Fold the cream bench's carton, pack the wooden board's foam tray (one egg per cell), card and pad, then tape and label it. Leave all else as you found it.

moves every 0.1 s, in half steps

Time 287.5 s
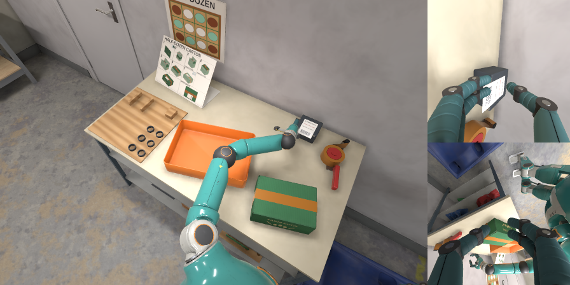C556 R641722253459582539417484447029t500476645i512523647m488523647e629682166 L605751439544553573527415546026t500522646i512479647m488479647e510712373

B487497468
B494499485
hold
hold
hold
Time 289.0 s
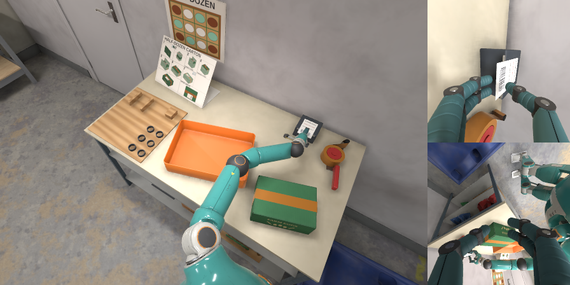C556 R640722243462583541414484452029t500476645i512523647m488523647e622682157 L617762437547553570529415544021t500519645i512482646m488481646e521718367

L509514519t500494499i500504499m500504499
L511508520t500500501i500500501m500500501
L508502512t500501500i500499500m500499500
Lm500499500
Lt500501500
Lt500496500i500504500m500504500
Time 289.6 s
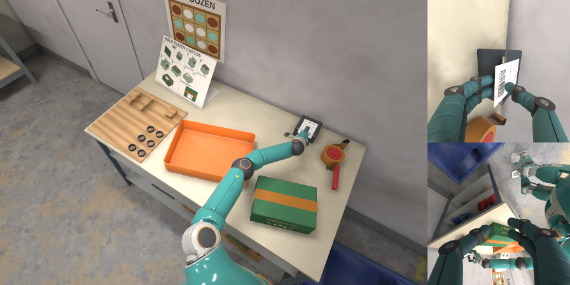C556 R640722243462583541414484452029t500476645i512523647m488523647e622682157 L618764440547553570529415544020t500519645i512482646m488482646e526719364

Lm500505500
Lt500495500i500505500
Lt500495500i500505500m500505500
Lt500495500i500505500m500505500
Lt500495500i500505500m500505500
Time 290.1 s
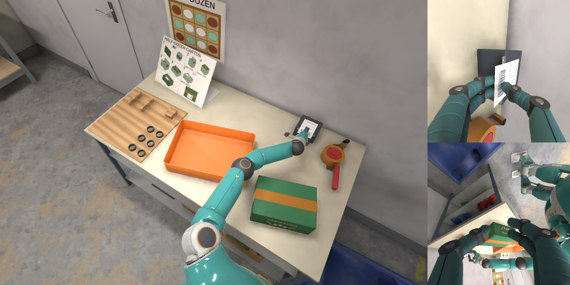C556 R640722243462583541414484452029t500476645i512523647m488523647e622682157 L618764440547553570529415544006t500512645i512489647m488489647e526719364

Lt500495500i500505500m500505500
Lt500495500i500505500m500505500
Lt500499500i500501500m500501500
Lt500494497i500505498m500505498
Lt500488493i500509495m500509495
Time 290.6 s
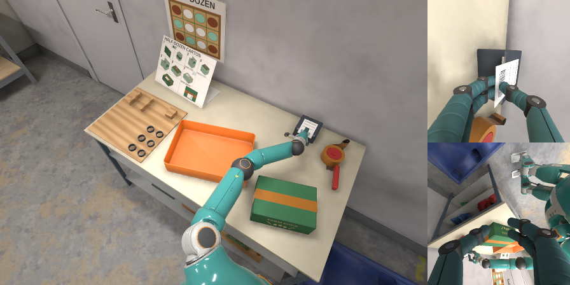C556 R640722243462583541414484452029t500476645i512523647m488523647e622682157 L618764440547553570529415544000t500509646i512492647m488492647e526719364

Lt500485491i500511494m500512494
L499500499t500486492
L495496491t500485492i500510495
L489488483t500485493i500510496
L484476474499500501500
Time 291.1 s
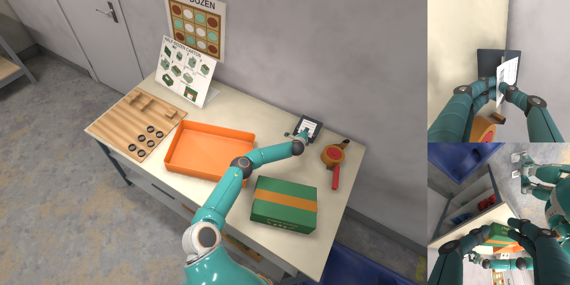C556 R640723243462583541414484452029t500476645i512523647m488523647e622682157 L618763438547553570529415544000t500508645i512494645m488495645e523718365

L482464476499500501500m500508497
L485456478
L486450477496500501500
L485446476494500503500
L484446474
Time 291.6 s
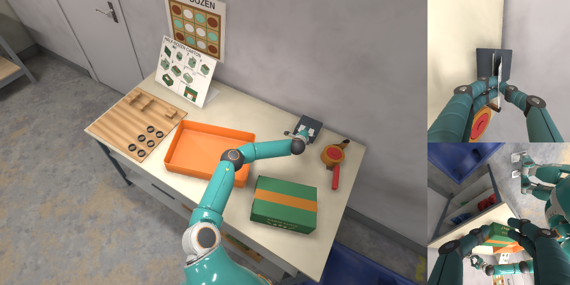C556 R640722243462583541414484452029t500476645i512523647m488523647e622682157 L613750431546555569530417546000t500507645i512494646m488495645e515711370

L482448476497500503500e479462509
L485452478497500503500
L490470487
hold
hold
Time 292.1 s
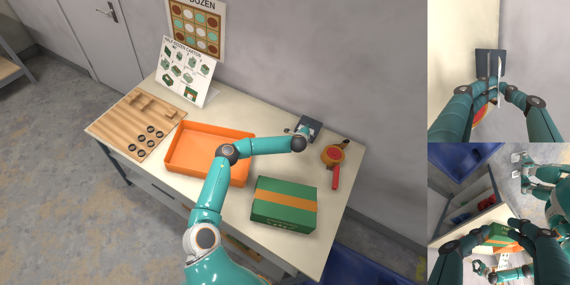C556 R640722243462583541414484452029t500476645i512523647m488523647e622682157 L610741427546557568532418548000t500507645i512494646m488495645e510704372

L503500500
R498500504 L500498494500502500500
R494500525500496500500 L494496473500512500500
R489500549500492500500 L487492449499524501500
R483500572500488500500 L482488426499536501500
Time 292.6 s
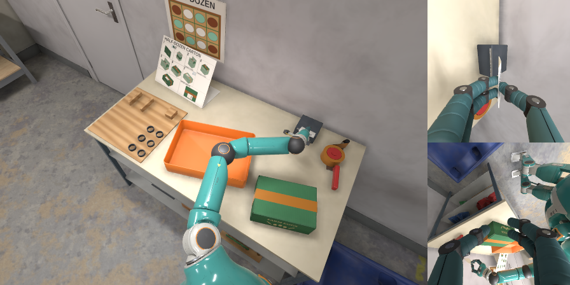C556 R639722247461583541415484450029t500476645i512523647m488523647e625681161 L609740422550557565535418546000t500507645i512494646m488495645e505703373

R479500586500486500500 L481486408499544501500
R478502593500484500500e533486581 L480486400499548501500
R476502594501484501500e529484588 L478484399499550501500
R478500596501486501500 L478484399497550503500
R478502596500486500500 L480484400497548503500
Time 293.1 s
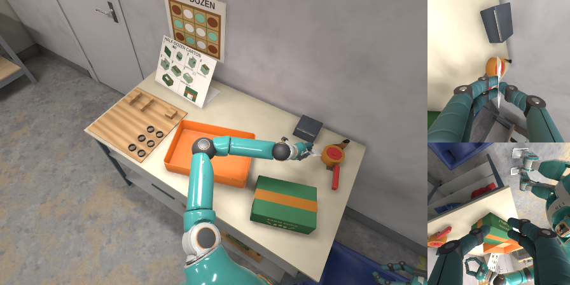C556 R633722273455582534424483438029t500476645i512523647m488523647e633678184 L603736393573559535553419525000t500507645i512494646m488495645e487698374

R476504597501486499500 L481482399499548501500
R478506596501486499500 L481484399499550501500e463478496
R478508596500486500500 L481484399499550501500e473480492
R479512594501486501500e503530602 L481484402499550501500e480486497
R479518591501486501500e500542599 L481484402497548503500e487492498
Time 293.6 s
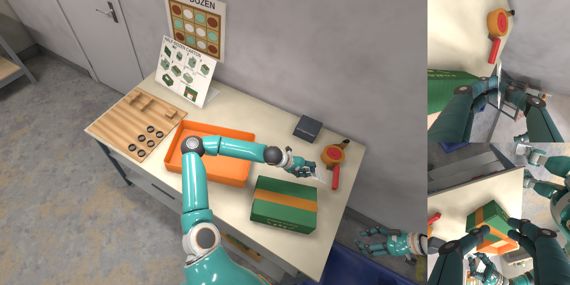C556 R626724300450583527433484427029t500476645i512523647m488523647e636681212 L598731365580560499560420499000t500507645i512494646m488495645e478693373

R481524587500486500500e489536599 L483482401497548503500e497496500
R483522575501488499500e484530584 L483484401499550501500
R486518558501492499500e486532566 L484486402499548501500
R494508531501496499500e491516537 L487486416499540501500
L492490436499532501500
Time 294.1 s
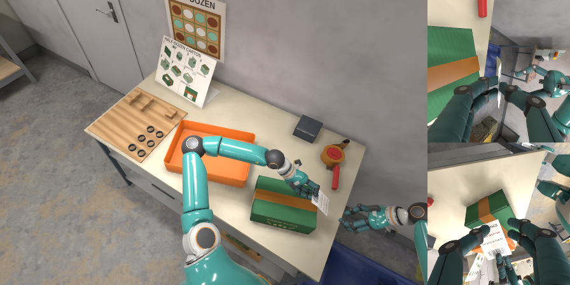C556 R622729317448583522441484421029t500476645i512523647m488523647e632689233 L593727338571561465556421475000t500507645i512494646m488495645e479693373

R500500500 L495496463499518501500
hold
L500500500499502499500
hold
L500500500500500500500
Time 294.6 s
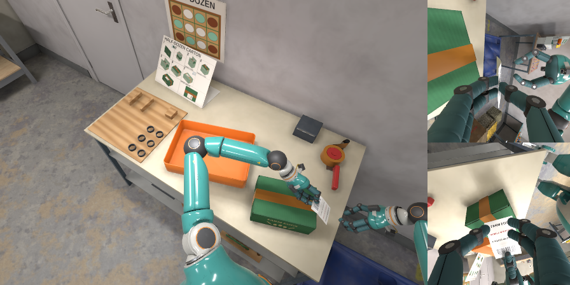C556 R622729318448583522441484421029t500476645i512523647m488523647e632689233 L593726333567561458554421471000t500507645i512494646m488495645e481694374

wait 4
R501500501
hold
Lt500485492
hold
hold
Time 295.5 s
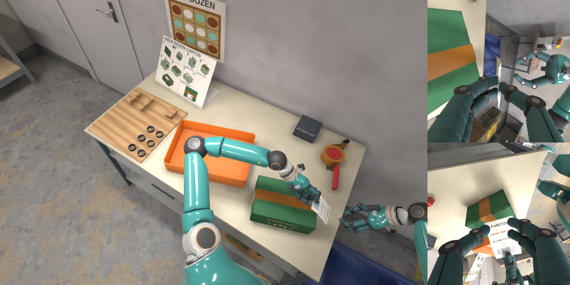C556 R622729318448583522441484421029t500476645i512523647m488523647e632689233 L593726333567561458554421471000t500507645i512494646m488495645e481694374

B502500505
B507501519
B514503537
B519505550
R501502504 B521505554
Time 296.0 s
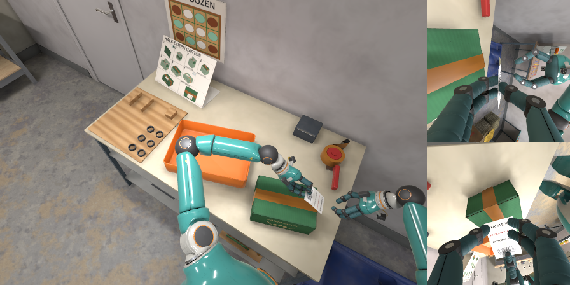C556 R617729333446583517449484416029t500476645i512523647m488523647e635689250 L586726345571561465556421476000t500507645i512494646m488495645e470694375

B519504549
B514503536
B506501517
hold
hold
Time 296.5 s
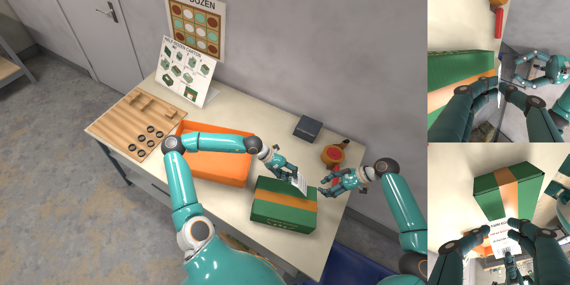C556 R610729349445583511458484410029t500476645i512523647m488523647e637689269 L577726358575561473559421483000t500507645i512494646m488495645e459694374

hold
hold
hold
hold
hold
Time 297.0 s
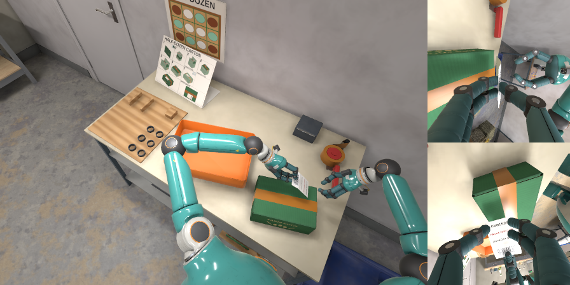C556 R610729349445583511458484411029t500476645i512523647m488523647e637689268 L578726358574561473559421483000t500507645i512494646m488495645e459694374

L494518500499498499500
L487536501499498496500
L480548502500498494500
L477552505500498494500
L477550505
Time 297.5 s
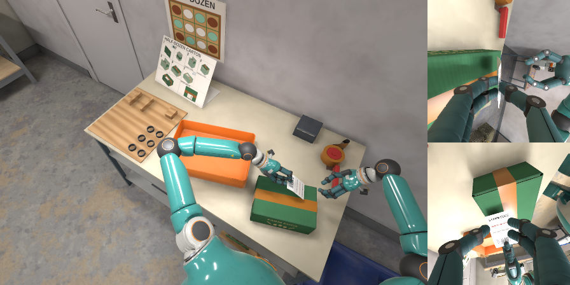C556 R610729349445583511458484411029t500476645i512523647m488523647e637689268 L574736358577558474556419484000t500507645i512494646m488495646e454697373

R497502500 L479542504
R483514505 L480538505
R464530512 L480538505
R444544517 L483534505500500506500
R436550520 L487532504503500511500
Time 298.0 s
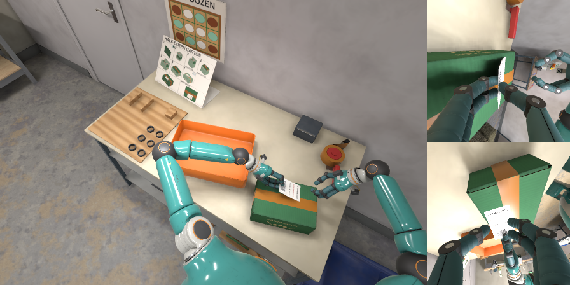C556 R604734351445583511458484411029t500476645i512523647m488523647e636692270 L569746359577558474556419484000t500507645i512494646m488495646e450700372

R434552518500498500500e485518525 L493532501504500516500
R437548518e484514521 L496528501504500516500
R443542516501500501500e485514522 L497518503504498510500t500484491i500509496m500508497
R454534513
R466528508
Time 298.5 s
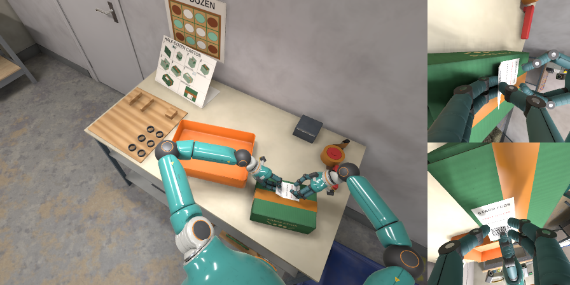C556 R587747356445583511459484410029t500476645i512523647m488523647e632696276 L567752360570567477565426482000t500507645i512494646m488495646e453700373

R476524506
R486520505
R493518501 Lt500488494i500507497m500506498
R497512500 L500500500t500496498i500502499m500502499
L500498500t500501500i500499500m500499500
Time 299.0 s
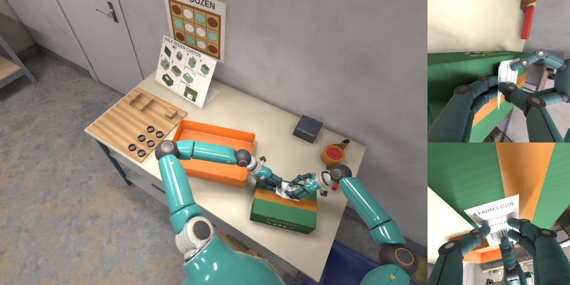C556 R583751357445582512458485410028t500477645i512523647m488523647e631699278 L567752360570567477565426482000t500507645i512494646m488494646e453700373

Rt500498501 Lt500502500i500498500m500498500
L500496500t500503500i500497500m500496500
Rt500497502 Lt500504500i500495500m500495500
L497496500t500512500i500486500m500485500
Rt500496502 Li500485500m500484500
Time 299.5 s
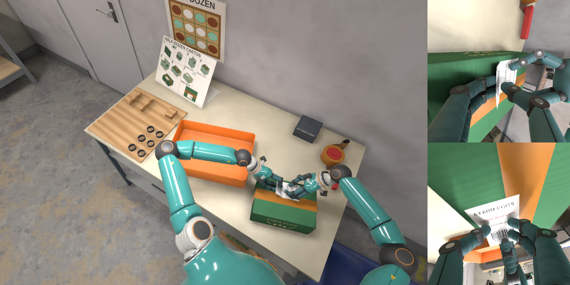C556 R583751357445582512458485410028t500478645i512523647m488523647e631699278 L567752360570567477565426482008t500514645i512489646m488489646e453700373

L496498501i500484500m500484500
Rt500495502 Li500486500m500487501
L494504503i500488501m500488502
L493504504t500501500i500489501
Rt500495501 L493504504499500501500
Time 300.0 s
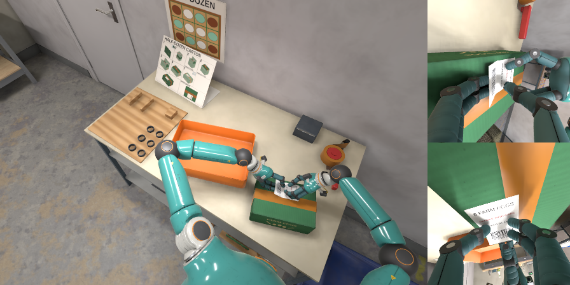C556 R583751357444582512459485410028t500477645i512523647m488523647e631699278 L568750359570567477564426482026t500521645i512478646m488478646e453699373

Rt500494501 Lm500492502
Li500493501
hold
Rt500494502 Lm500495501
L494508503i500494501m500496501
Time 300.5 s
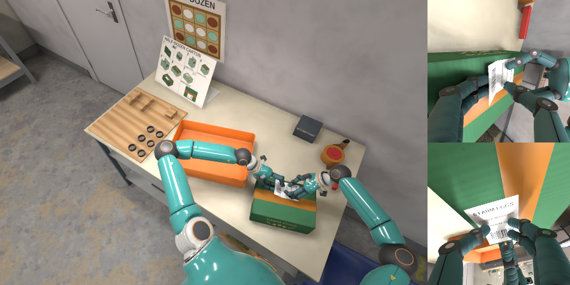C556 R583751357445582512459485410029t500477645i512523647m488523647e631699278 L567750360570567477565426482028t500522645i512477646m488476647e452699373

Rt500494502 L484504507i500495501m500497501
L473500509
Rt500493502 L466496510i500496502m500498501
L463488513t500506500i500491501m500493500
L453472526501496499500t500512500i500487500m500492499
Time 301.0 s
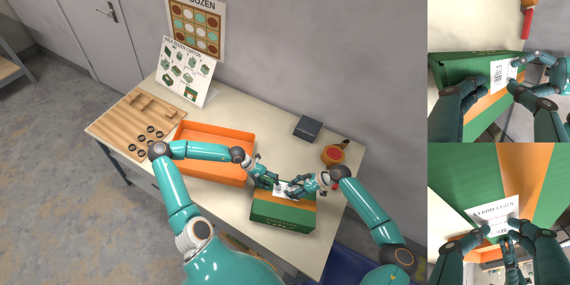C556 R583751357445582512459485410029t500477645i512523647m488523647e631699278 L561749361570567476565426482032t500522645i512473648m488474648e446697369

R500508500 L444454540504494499500i500493499m500494499
R493494501t500492502 L442442549503494500500i500499499
R482482504 L449432557501496499500
R459480512t500499500 L459424561
R440488515t500504499e471486528 L470420562500500500500
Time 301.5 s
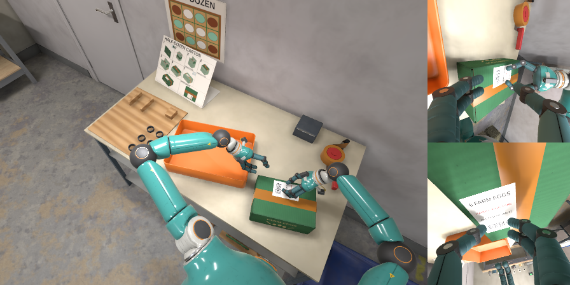C556 R578749358445583511459484410036t500470647i512523647m488523647e629697280 L546731375572567481565426483050t500534645i512466647m488467647e434687360

R444502514t500505499 L477430552
R462514509t500504499 L483448541
R482524504 L491470522
R496524501 L498492507
R500516500
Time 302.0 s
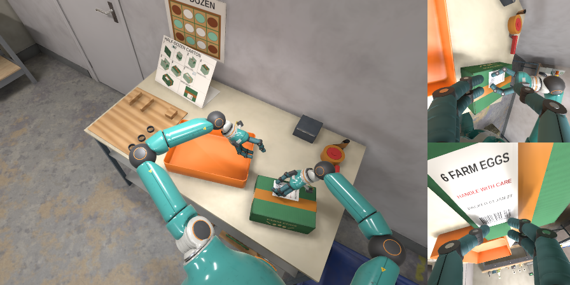C556 R569751361445583511459485410030t500476645i512523647m488523647e625698284 L542719384572567481565426483050t500534645i512466647m488467647e435687360

R500510497
R509492495
R524478491
R556476486e523486475
R583490479e532492467
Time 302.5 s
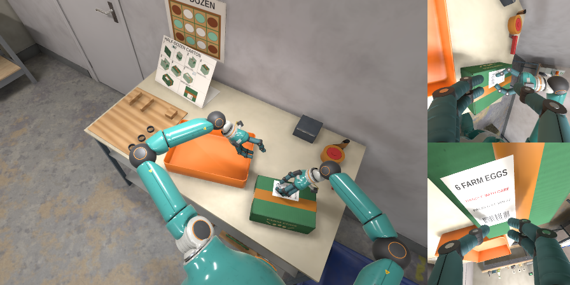C556 R575748359445583511459485410030t500476645i512523647m488523647e628697281 L542719384572567481565426483050t500534645i512466647m488467647e435687360

R583504479
R567514483
R537522492
R511526497
R501520499
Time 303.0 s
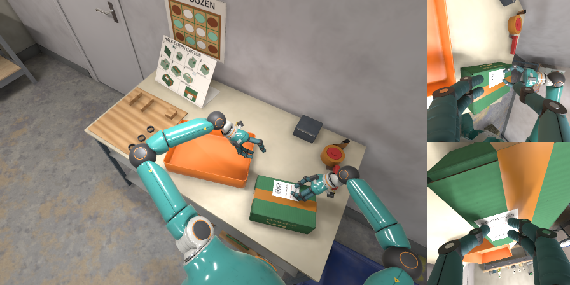C556 R590751355444582512459485410029t500477645i512523647m488523647e634700275 L542719384572567481565426483050t500534645i512466647m488467647e435686360

R500510497
R506490497
R516468493t500494501i500504500m500505500e502478496
R540454490500500500500t500489500i500510500m500510500e509472483
R567458483501500499500t500491500e516480476
